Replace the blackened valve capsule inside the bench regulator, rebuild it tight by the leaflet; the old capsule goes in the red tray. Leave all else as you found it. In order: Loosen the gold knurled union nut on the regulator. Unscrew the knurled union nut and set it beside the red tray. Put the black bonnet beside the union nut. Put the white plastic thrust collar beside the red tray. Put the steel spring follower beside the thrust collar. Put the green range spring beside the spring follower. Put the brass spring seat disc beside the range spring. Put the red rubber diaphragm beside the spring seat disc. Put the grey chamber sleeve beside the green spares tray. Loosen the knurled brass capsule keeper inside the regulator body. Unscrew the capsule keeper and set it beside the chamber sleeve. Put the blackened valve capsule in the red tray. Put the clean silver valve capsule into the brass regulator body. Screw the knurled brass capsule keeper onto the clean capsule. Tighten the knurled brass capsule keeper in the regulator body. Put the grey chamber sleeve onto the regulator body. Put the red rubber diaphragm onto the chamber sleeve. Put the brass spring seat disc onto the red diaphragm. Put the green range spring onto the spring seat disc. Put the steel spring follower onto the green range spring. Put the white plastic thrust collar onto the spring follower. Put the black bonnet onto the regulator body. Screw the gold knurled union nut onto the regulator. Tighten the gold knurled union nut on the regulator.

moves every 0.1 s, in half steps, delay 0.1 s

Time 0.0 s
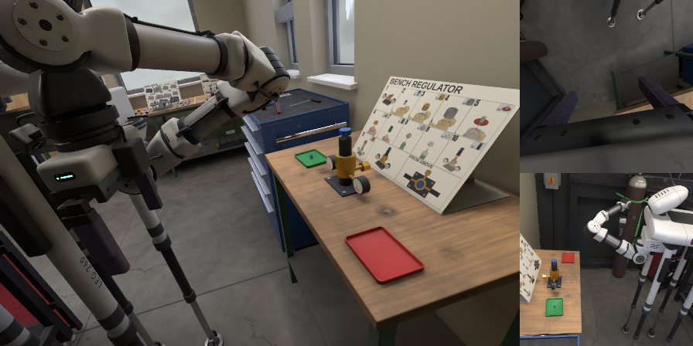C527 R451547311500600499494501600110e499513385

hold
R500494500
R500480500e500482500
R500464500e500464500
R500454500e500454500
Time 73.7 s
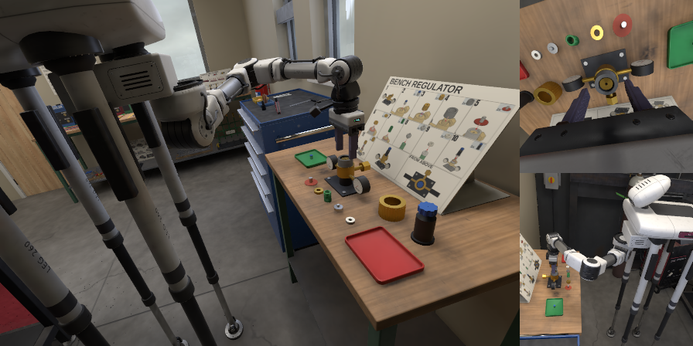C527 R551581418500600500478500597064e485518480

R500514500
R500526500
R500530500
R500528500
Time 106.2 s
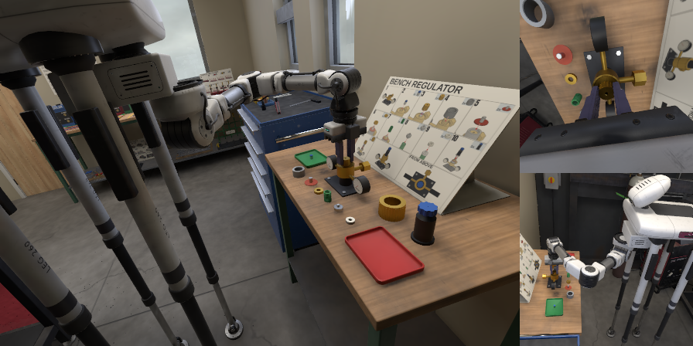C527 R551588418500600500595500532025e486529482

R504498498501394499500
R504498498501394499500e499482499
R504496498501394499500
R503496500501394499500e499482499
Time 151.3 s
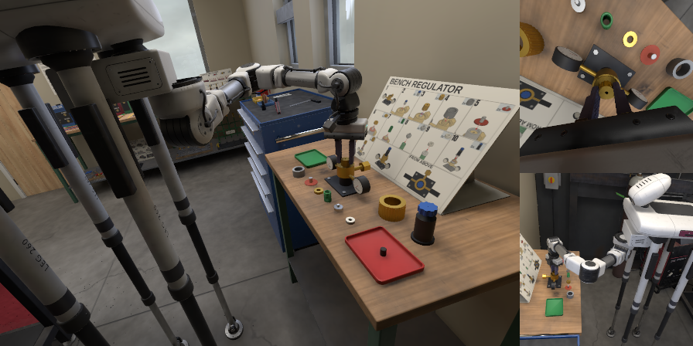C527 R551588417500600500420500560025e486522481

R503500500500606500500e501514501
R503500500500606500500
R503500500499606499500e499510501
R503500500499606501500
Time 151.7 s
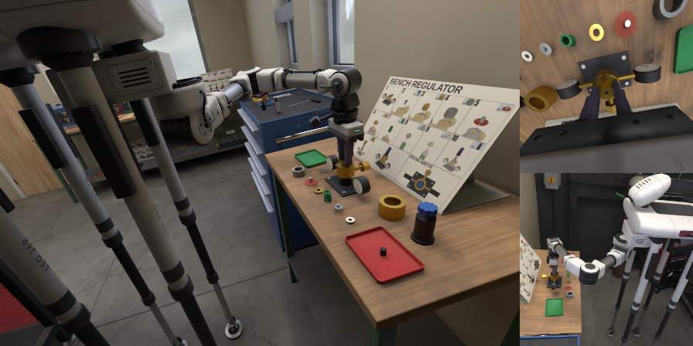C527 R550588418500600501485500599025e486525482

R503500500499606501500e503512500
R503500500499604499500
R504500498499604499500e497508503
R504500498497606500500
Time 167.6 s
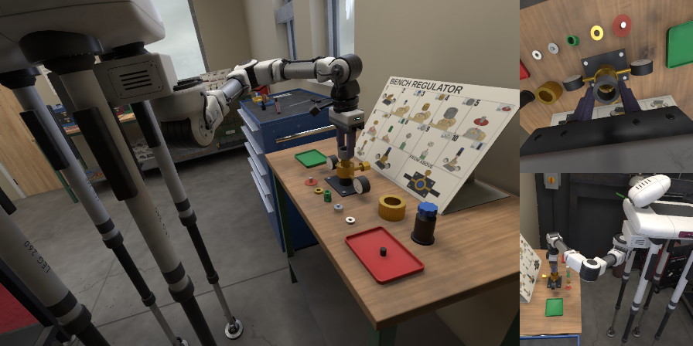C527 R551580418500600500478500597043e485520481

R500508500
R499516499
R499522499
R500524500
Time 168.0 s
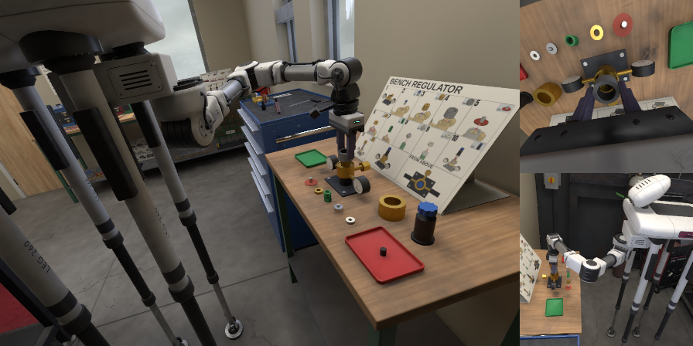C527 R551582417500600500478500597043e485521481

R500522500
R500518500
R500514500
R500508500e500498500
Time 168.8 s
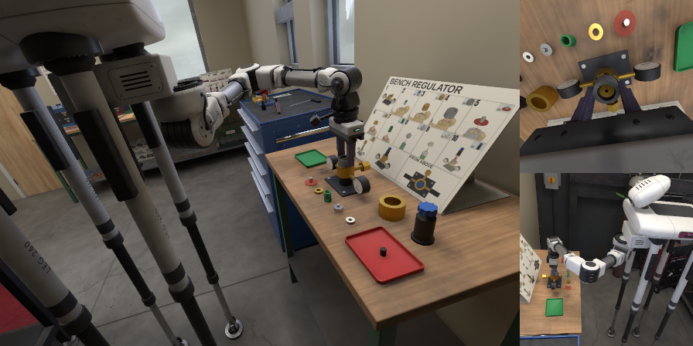C527 R551587417500600500478500598043e486523481

hold
hold
hold
hold
hold
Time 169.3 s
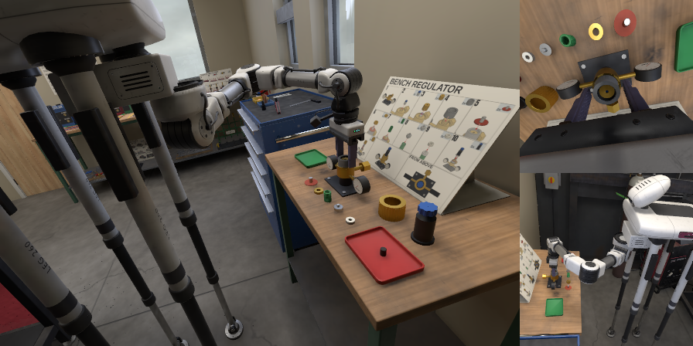C527 R551588417500600500478500598058e486523481

R499496501
R499476501
R495458503500500500474
R468468512
R436490523
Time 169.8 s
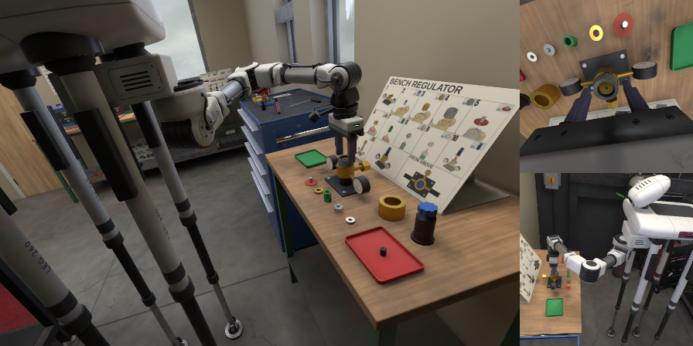C527 R550583418500600500478500597058e485521481

R419518530e421504531
R418540529
R426558525
R437564522
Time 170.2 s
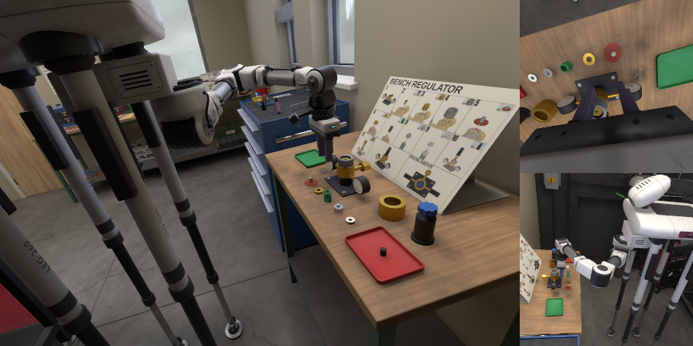C527 R537584423501600500478500598039e469522487

R457556515
R476542508
R490524502e492504503
R497508500
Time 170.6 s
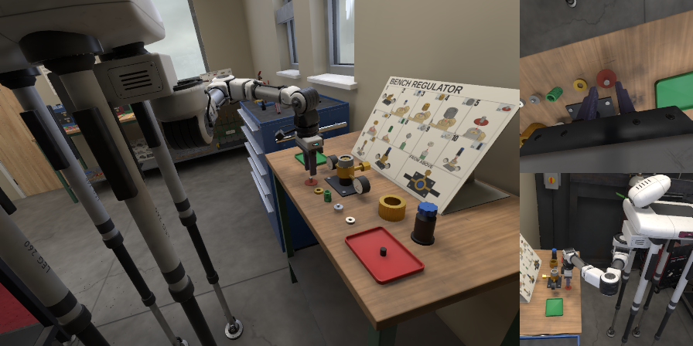C527 R525597427500600500478500598032e460528490

hold
hold
hold
R501514501
R501526501
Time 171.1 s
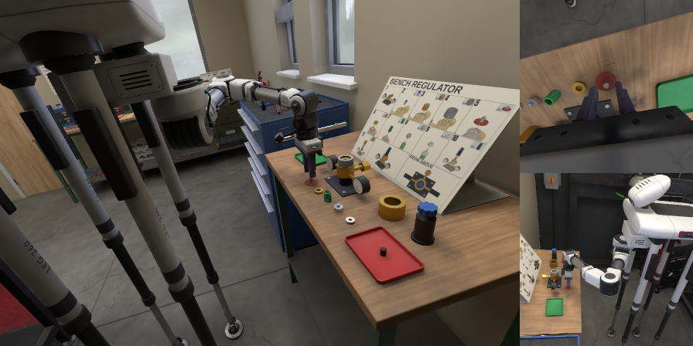C527 R524599427500600500478500598032e460528490

R500530500
R500528500
R500518500
hold
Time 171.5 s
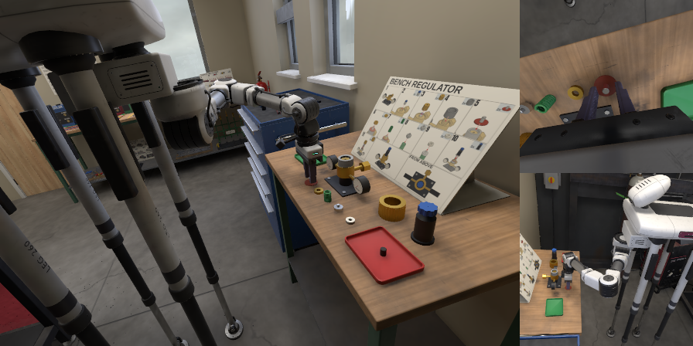C527 R525605427500600500478500598032e460531490

hold
R501498499500500500469
hold
R500500500
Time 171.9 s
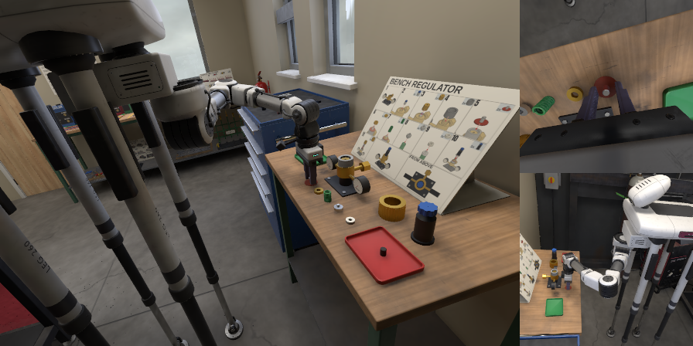C527 R525605427500600500478500597032e461532490

hold
hold
hold
R500498500
R500486500
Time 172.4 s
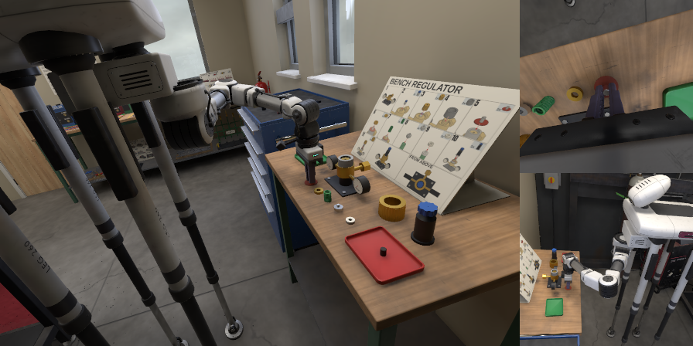C527 R525605427500600500478500597011e461532490

R500470500
R507446498
R514426496e507460495
R528420490e525458490
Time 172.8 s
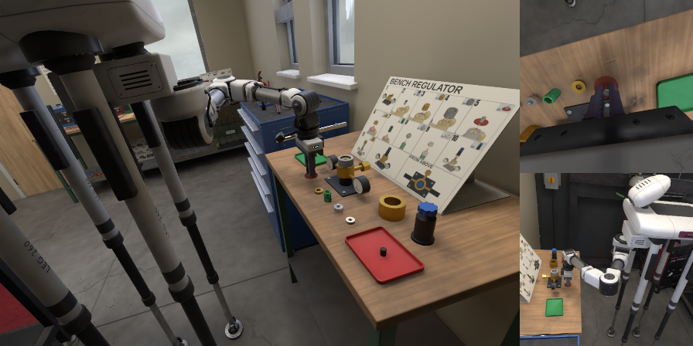C527 R525598427500600500478500597011e460529490

R543424485e543460485
R560436478e556464483
R568448475
R575464473
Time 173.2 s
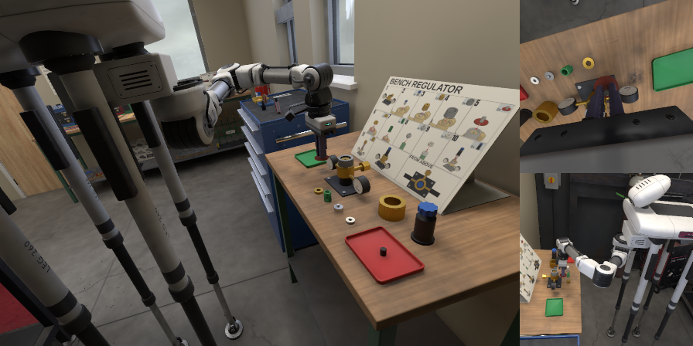C527 R534582424500600500478500597011e469520487

R575480473
R558500480
R535516488
R514514496
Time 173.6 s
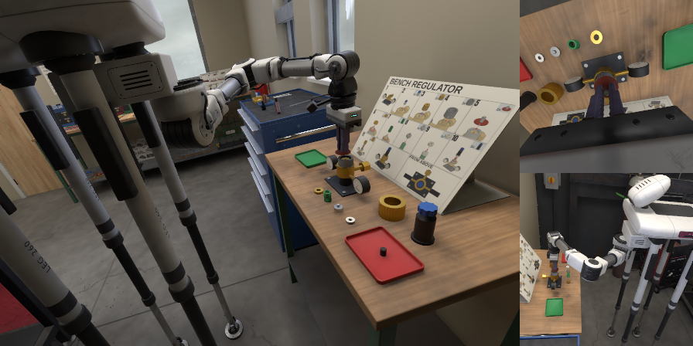C527 R550578418500600500478500598011e484518481

hold
hold
R499504499
R501508499
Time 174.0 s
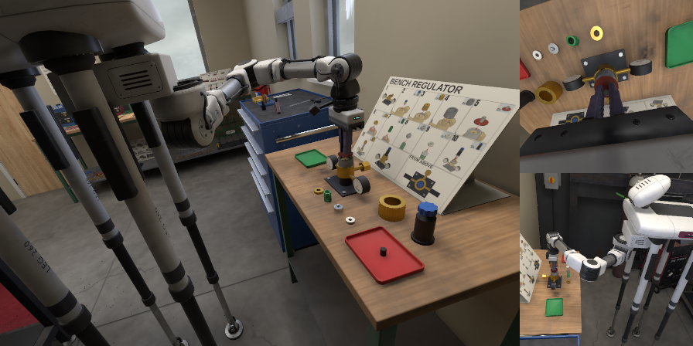C527 R551579418500600500478500597011e485519481

R501514499
R500520500
hold
hold
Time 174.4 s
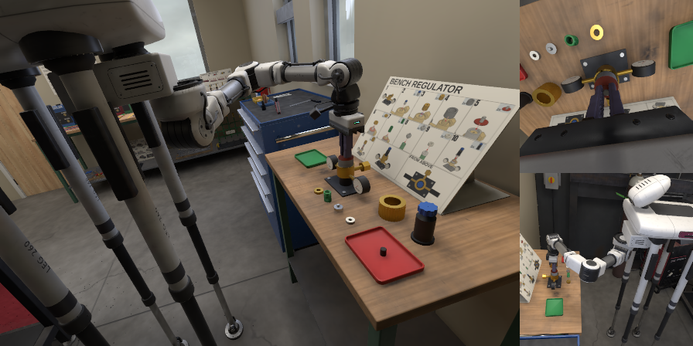C527 R551582418500600500478500598011e486521481

hold
R499506501500500500515
hold
hold
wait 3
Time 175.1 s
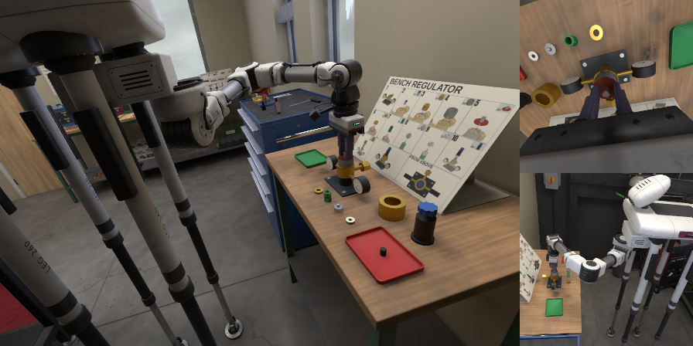C527 R551583418500600500478500598026e485521481

R500494500e499490499
R500476500e497480497
R494460497500500500523
R461472489
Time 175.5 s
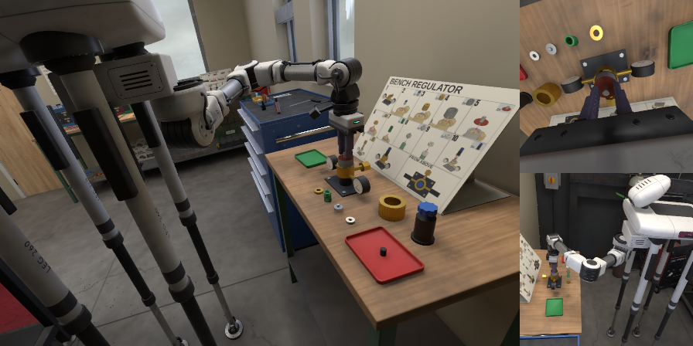C527 R551581418500600500478500598026e485519481

R427500483
R417536482e459508519
R424566483e464518519
R441586488
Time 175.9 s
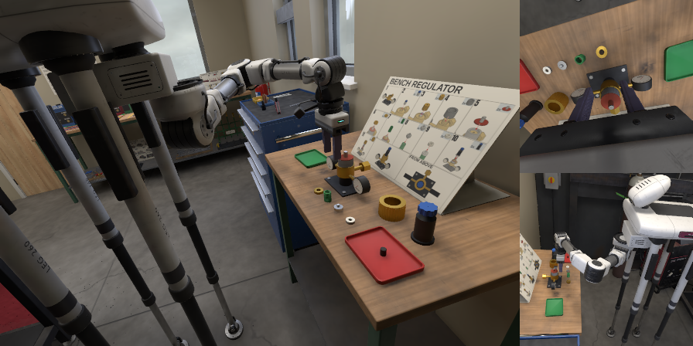C527 R538580415501600500478500598049e478519483

R460592491
R476578494
R490558496
R497530497
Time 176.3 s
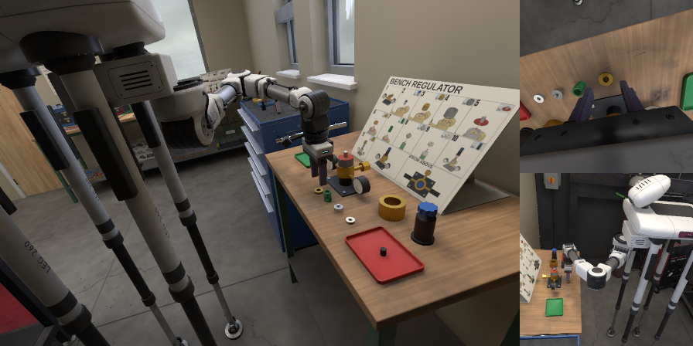C527 R528599413500600500478500597049e476527486

R500510500
hold
hold
R500516500e504502498
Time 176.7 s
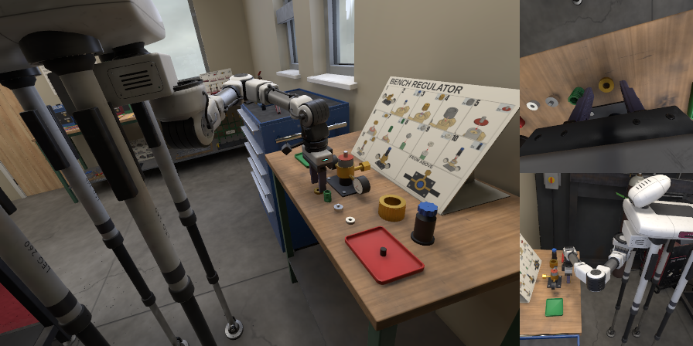C527 R528603413500600500478500598049e476529486

R500530500500500500460e506510500
R500524500500500500460e501512501
R500508500500500500460e499506501
R500500500500500500460e501496499
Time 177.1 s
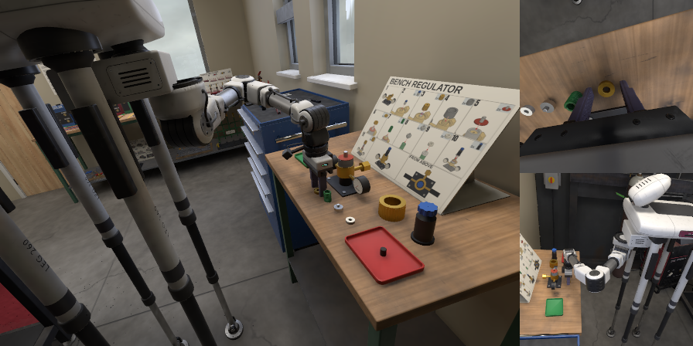C527 R528607413500600500478500598045e477531486

R500500500500500500470e499498501
hold
R500498500
R500486500
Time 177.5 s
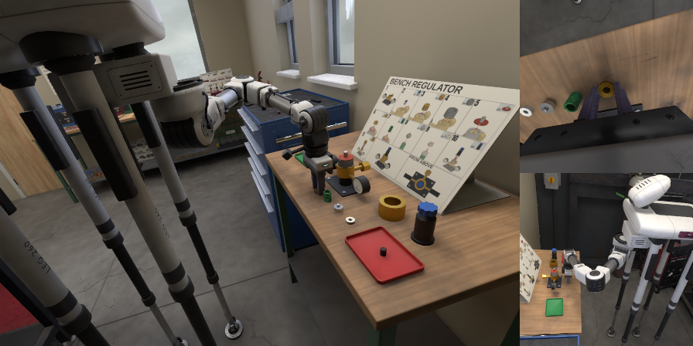C527 R528607413500600500478500598028e477531486

R500468500
R504444501
R509426502e494460497
R519418506e497454495
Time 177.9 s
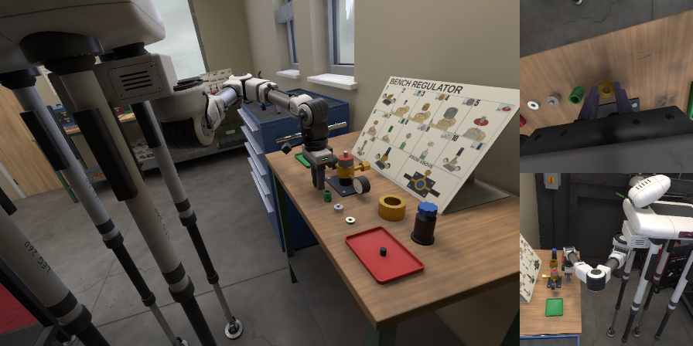C527 R528600413500600500478500598028e476528486

R530418508
R544424510
R556432513
R566450513
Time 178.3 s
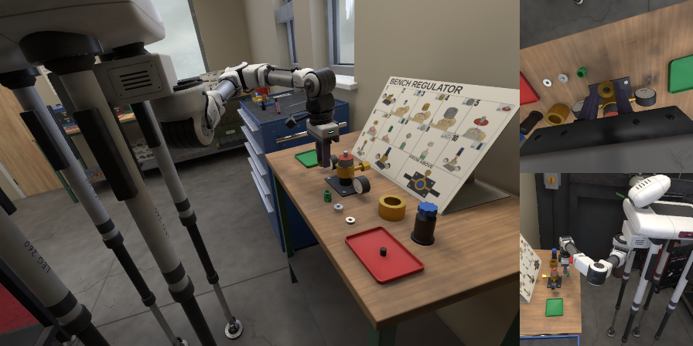C527 R533584414500600500478500598028e477519484

R570468515e534484483
R556490513
R537506509
R519508506
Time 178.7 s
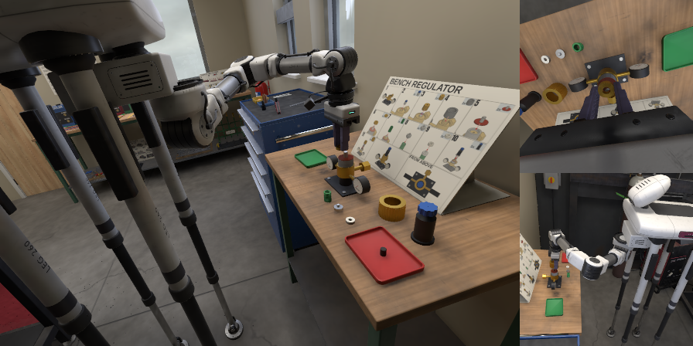C527 R548575417500600500478500598028e483516481

hold
hold
hold
R500504500
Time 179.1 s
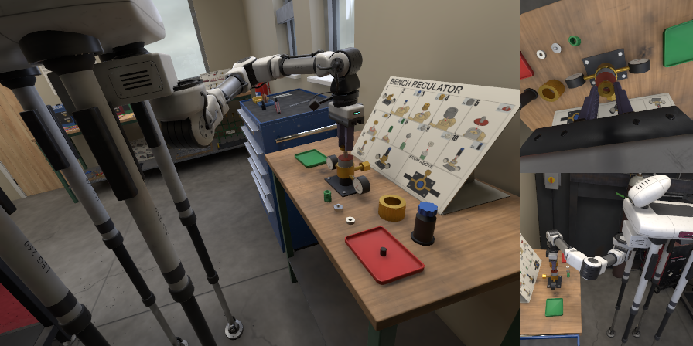C527 R551576418500600500478500598028e485517480

R500508500
R500520497
R500530497
R500530500
